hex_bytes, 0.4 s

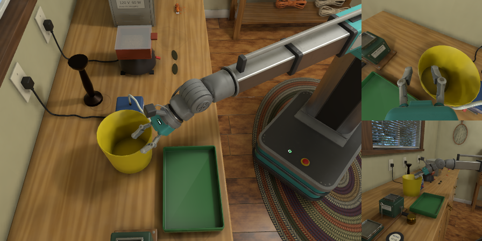R -110 669 384, -76 52 -40, -52 -11 85, 39. Camera 839, 0 83 56, 100 0 0

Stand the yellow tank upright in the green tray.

7367CE93283E5ED7FB72B
